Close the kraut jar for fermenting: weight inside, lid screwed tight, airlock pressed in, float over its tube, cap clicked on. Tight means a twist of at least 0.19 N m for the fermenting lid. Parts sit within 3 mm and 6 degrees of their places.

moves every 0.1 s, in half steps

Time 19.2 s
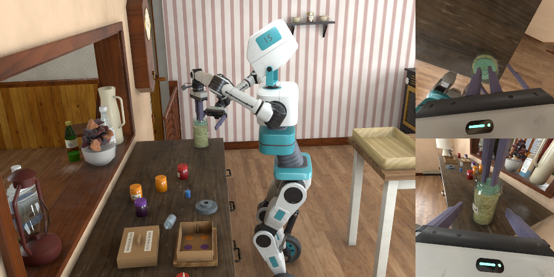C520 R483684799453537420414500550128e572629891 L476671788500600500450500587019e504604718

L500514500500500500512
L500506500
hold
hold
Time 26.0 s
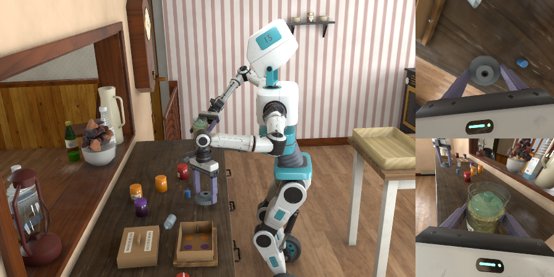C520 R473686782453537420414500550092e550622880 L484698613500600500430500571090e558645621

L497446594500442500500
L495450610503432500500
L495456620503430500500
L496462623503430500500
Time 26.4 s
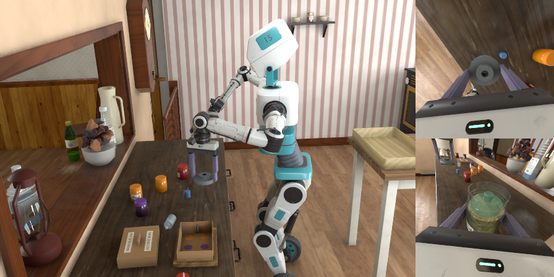C520 R473686782453537420414500550092e550622880 L483687636500600499405500530090e554641622

L495466624503428500500
L493468626503428500500
L493470626503430500500e452448519
L493472626503430500500
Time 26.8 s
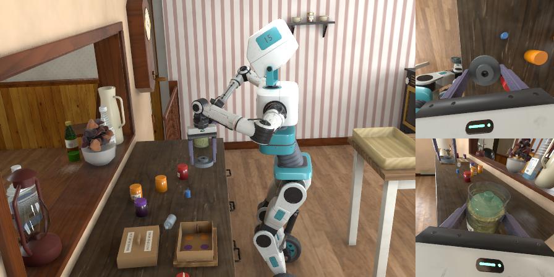C520 R473686782453537420414500551092e550622880 L482679663500600499403500476090e543632625

L495470627503428500500
L495474627503428500500
L494476629503428502500e439434554
L494476629503430502500e439434564
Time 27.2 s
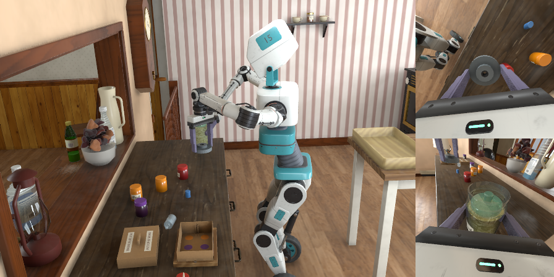C520 R473686782453537420414500551092e550622880 L481673691500600499430499429090e530618635

L494474629503430500500e441434576
L492476627503428500500e444436585
L492478627502428501500e451440593
L493478630502428501500e456446599
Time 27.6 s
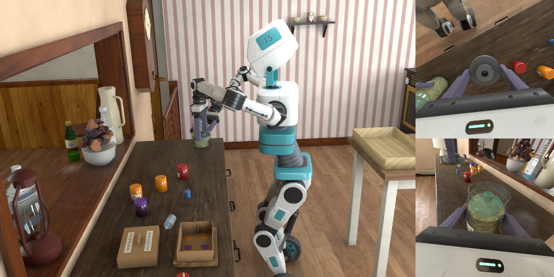C520 R473686782453537420414500551092e550622880 L480668719500600499477499403090e517603654

L493478630504428501500e463450606
L493480630504428501500e472456611
L492482627502430501500e479464618
L491482629502430501500e486472623
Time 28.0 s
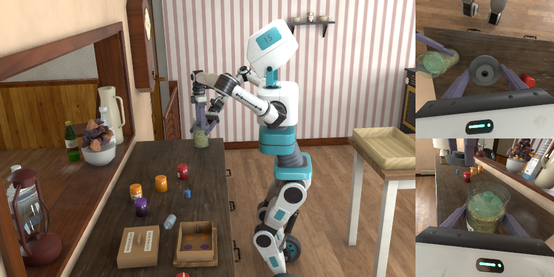C520 R473686782453537420414500551092e550622880 L479663747500600499531499405090e510593679

L493486630502428501500e495480624
L492488627502430501500e502490624
L494494619502434501500
L494500604502440501500
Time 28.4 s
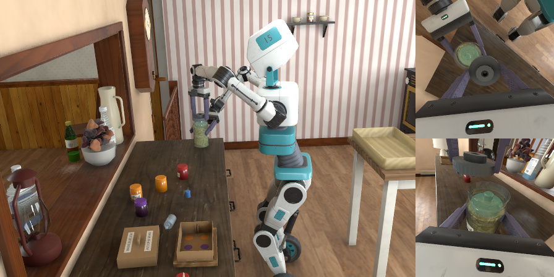C520 R473686782453537420414500551092e550622880 L478661774501600499575499433090e510591708

L495502583503454502500
L496504561503466502500
L494506535502480501500
L496504516500490500500
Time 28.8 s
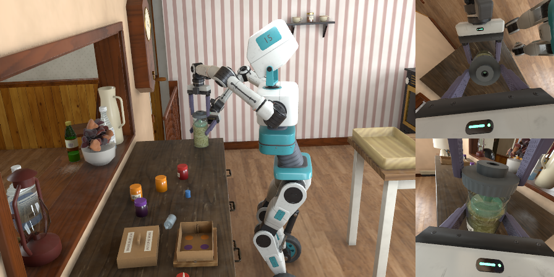C520 R473686782453537420414500550092e550622880 L477662788500600500590500456090e511594722

hold
hold
hold
hold
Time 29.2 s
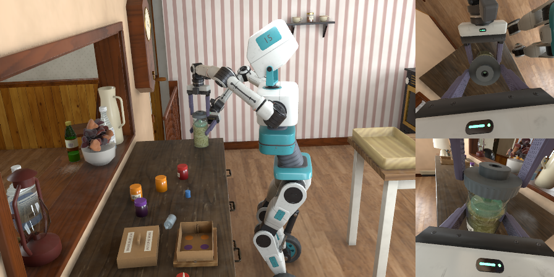C520 R473686782453537420414500550092e550622880 L477662789500600500591500458090e511595723

hold
hold
hold
L500504497
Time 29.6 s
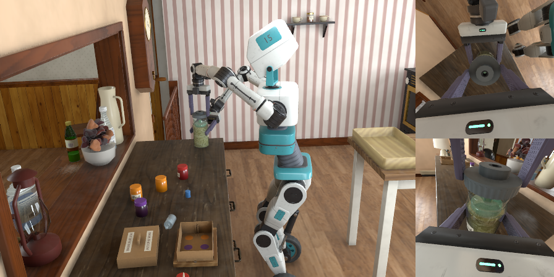C520 R473686782453537420414500550092e550622880 L477662789500600500590500457090e511595723

L500508497
L498514496
L498518496500506500500
L500520497500520500500
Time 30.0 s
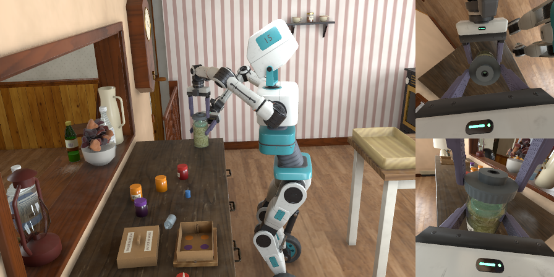C520 R473686782453537420414500550092e550622880 L476665788500600500590500456090e511595722

L501518498500536500500
L500512500500562500500
L500506500500582500500
L501504498500596500500
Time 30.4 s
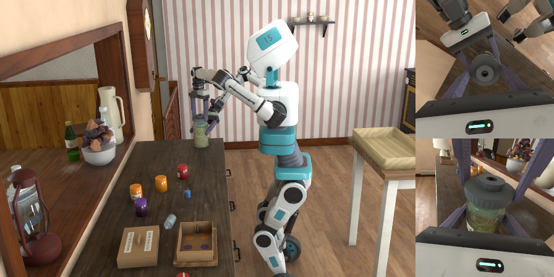C520 R473686782453537420414500551092e550622880 L477667788500600500562500421090e508598720

L500504497500604500500
L500504497500606500500
L500506497500608500500e487514493
L500504497500608500500
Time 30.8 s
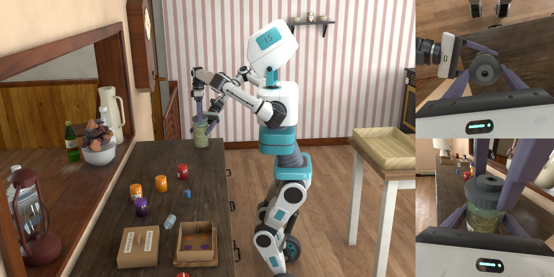C520 R473686782453537420414500551092e550622880 L477667788499600500485500401090e505601718

L500504497500608500500
L498504499500608500500
L498504499498606499500
L498504499498606499500
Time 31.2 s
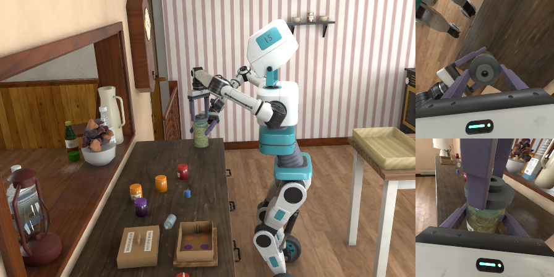C520 R473686782453537420414500551092e550622880 L477667788500600500418500443090e503605717

L498504499500608500500
L498504499500608500500
L498504499500606500500e494512498
L498504499500606500500
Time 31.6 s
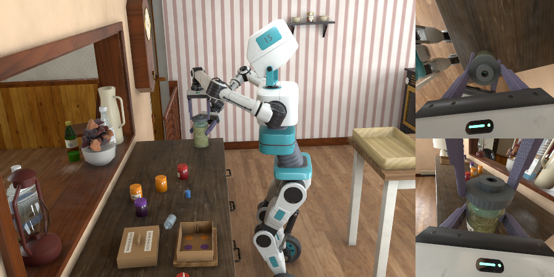C520 R473686782453537420414500550092e550622880 L476668788500600500402500522090e501609717

L498506499500608500500
L498504499500608500500
L498504499500608500500
L498504499500608500500
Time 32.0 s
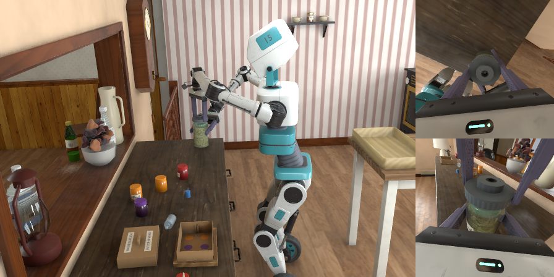C520 R473686782453537420414500550092e550622880 L476668788500600500450500587090e500612717

L498504499499606502500
L497504500499606502500
L497504500500606500500e499506502
L498504499500596500500
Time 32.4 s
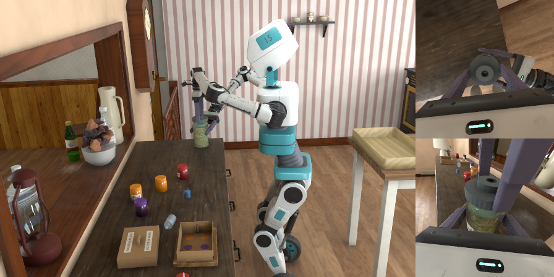C520 R473686782453537420414500551092e550622880 L476668788500600500529500596090e499614718

L500506500500582500514
L498504499500560500500
L498504499500538500500
L498504499500518500500
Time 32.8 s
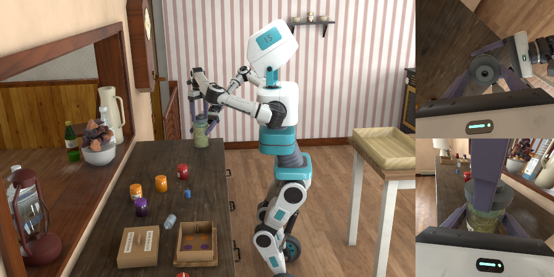C520 R473686782453537420414500551092e550622880 L476668788500600500570500572097e498615718

hold
hold
L500500500
hold
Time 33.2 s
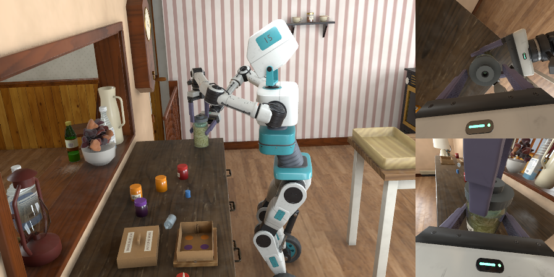C520 R473686782453537420414500550092e550622880 L476668788500600500571500570104e498616718

hold
L500500500500484500500
L500498500500464500500
L501498498500436500500
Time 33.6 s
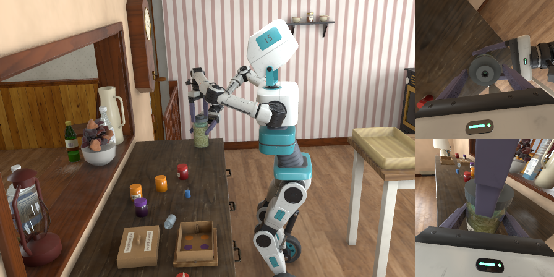C520 R473686782453537420414500550092e550622880 L476668788500600500556500583104e499615718

L501498498500414500500
L501498498500402500500
L500498500500394500500
L500498500500392500500
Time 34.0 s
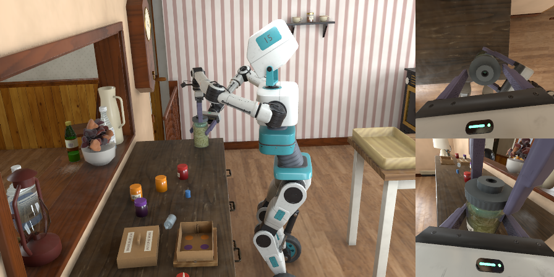C520 R473686782453537420414500550092e550622880 L476668788500600500482500598104e499613718

L500500500500394500500e506484499
L500500500500394500500
L500500500500394500500
L498502499500392500500
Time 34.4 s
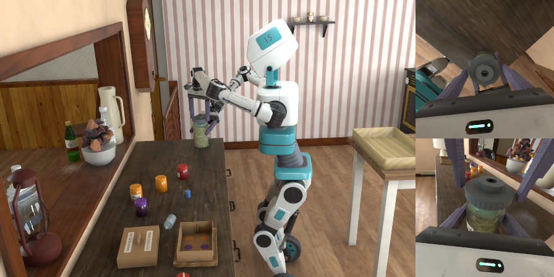C520 R473686782453537420414500550092e550622880 L476668788500600499416500554104e500610718

L500500500502392501500
L500498500502394501500
L501500498501394498500e510480500
L500500500501394498500
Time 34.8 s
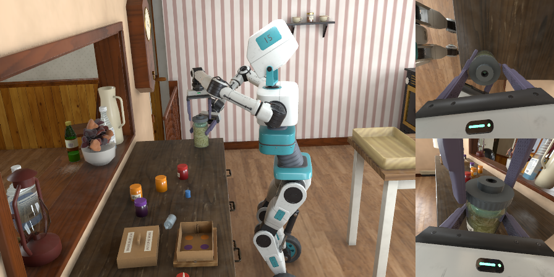C520 R473686782453537420414500550092e550622880 L476668788500600500403500475104e502607717

L500500500500394500500
L500500500500392500500
L500500500500392500500
L500500500500394500500
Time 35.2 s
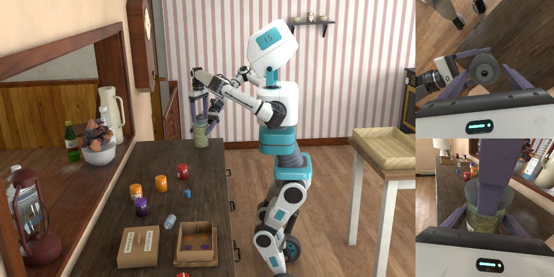C520 R473686782453537420414500550092e550622880 L476668788500600500453500412104e504604718

L500500500500394500500
L498500499500394500500
L498500499500394500500
L500500500500398500500e514480508
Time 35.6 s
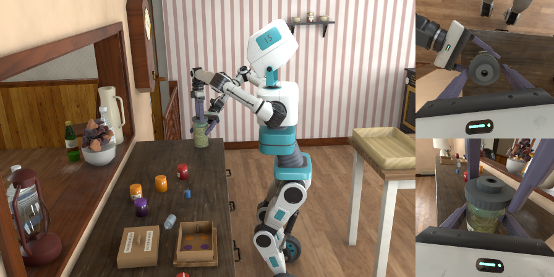C520 R473686782453537420414500550092e550622880 L476668788500600500532500405104e506601719

L500500500500406500482
L500500500500428500500
L500500500500454500500
L500500500500478500500
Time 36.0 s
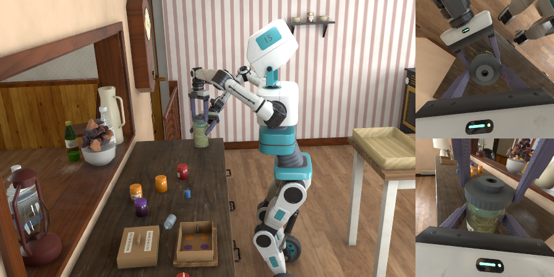C520 R473686782453537420414500550092e550622880 L476668788500600500572500430090e508598720

hold
L500500500500498500500
hold
L500500500500500500494
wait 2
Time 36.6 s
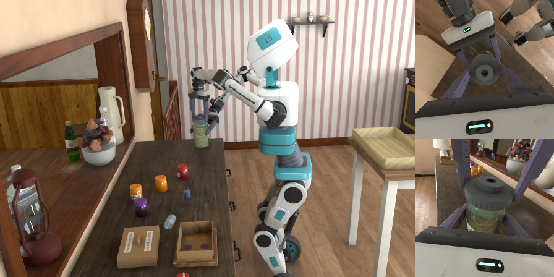C520 R473686782453537420414500550092e550622880 L476668788500600500573500432090e508597720

L500500500500516500500
L500500500500538500500
L500502500500564500500
L500502500500586500500
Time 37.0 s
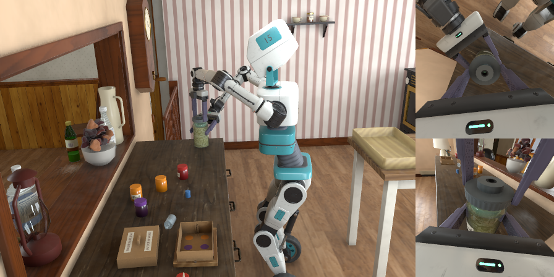C520 R473686782453537420414500551092e551622880 L476668788500600500551500414090e507599719

L500502500500598500500
L500502500500604500500
L500502500500608500500
L500502497500608500500e492512497
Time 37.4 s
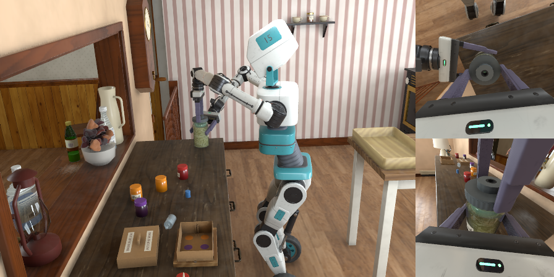C520 R473686782453537420414500551092e551622880 L476668788500600500475500403090e504603718

L500502497500606500500
L501502498500606500500
L498502499500606500500
L498502499500608500500
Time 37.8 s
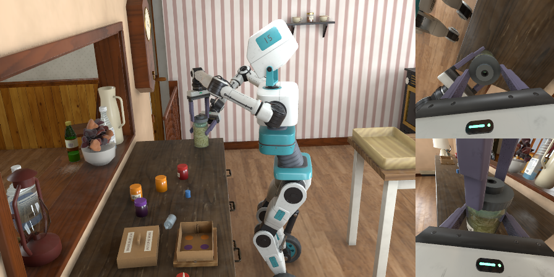C520 R473686782453537420414500551092e551622880 L476668788500600500412500453090e502606717

L500502497500608500500
L500502497500606500500
L498502499499606502500
L498502499499606502500
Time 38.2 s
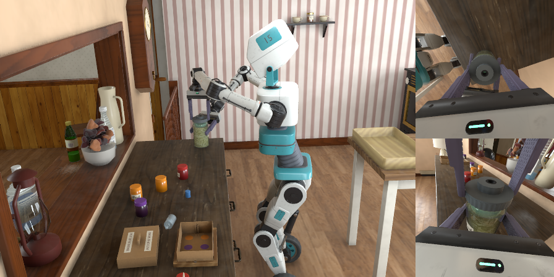C520 R473686782453537420414500551092e550622880 L476668788500600500405500533090e501610717

L498502499500606500500e496508499
L498502499500608500500
L498502499500608500500
L498502499500606500500
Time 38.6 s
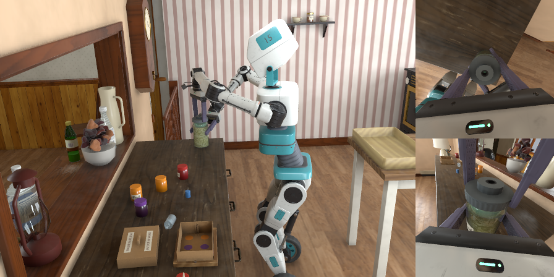C520 R473686782453537420414500551092e550622880 L476668788500600500460500592090e499613718

L498502499500606500500
L498502499500606500500
L498502499500604500500
L498502499500596500500
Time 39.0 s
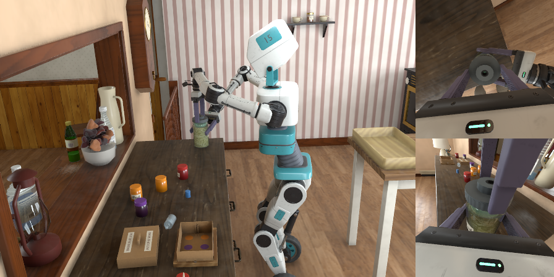C520 R473686782453537420414500551092e550622880 L476669788500600500538500592090e498615718

L498502499500572500500
L500502500500548500500
L500502500500528500500
R501500498
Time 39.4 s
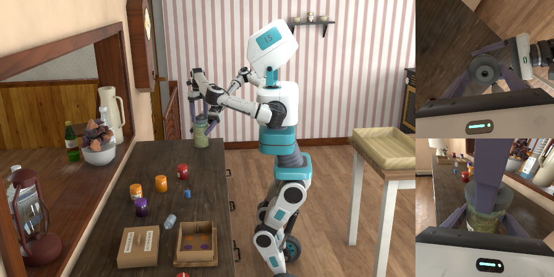C520 R472686782450537422416500554092e552624881 L476669788500600500567500574091e498617718

L501502498
hold
R502500497500492500536 L501502498499510502521
hold
hold
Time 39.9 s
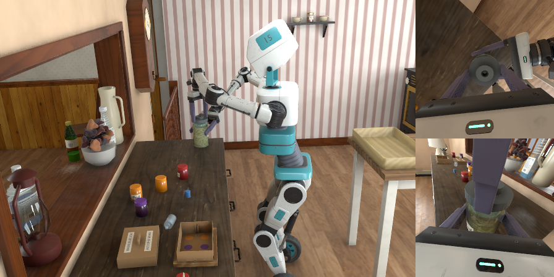C520 R472686782450537422416500553098e552624881 L476669788500600501569500573090e498616718

L504502498
hold
hold
hold
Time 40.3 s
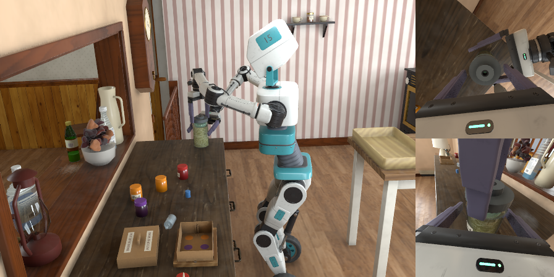C520 R472686781453537420414500551128e550622880 L476669788500600500571500571111e498617717

hold
R506498509 L500490500
R514496522 L500478497
R524494539 L499468484
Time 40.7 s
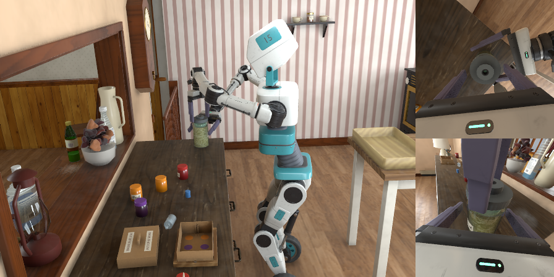C520 R474686784453538420414500551128e552621881 L476667788500600500571500570111e498615718

R530492554 L496462468
R535492557 L493464441e496478450
R534492556 L491472417500500500460e493484424
R527494541 L487486395501500498460e491498400
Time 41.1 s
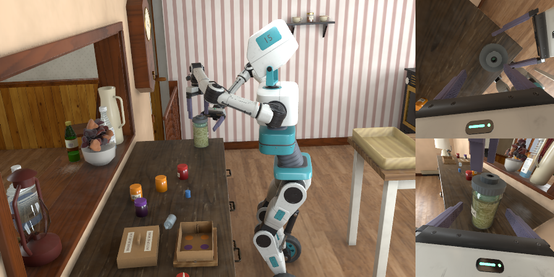C520 R481684796453537420414500551128e564616885 L475659775499600500571500570111e498612706

R516498526 L483498380500500497460e495508390
R506500512 L482508374498500499461e502516388
L485512373e511518389
L485512373498498499500e519518395
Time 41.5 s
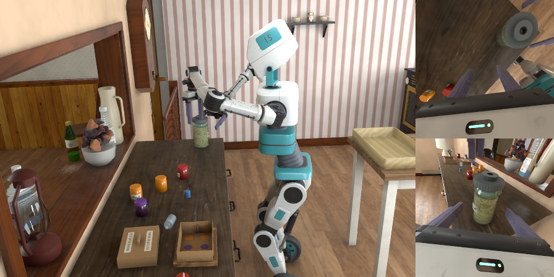C520 R483684800453537420414500551128e567615886 L471660748499600501571500570071e498614680

L485512373496494499500e526518405
L482514374493486500500e532516415
L483514372490476503500e540500420
L483514372487464505500e544494428
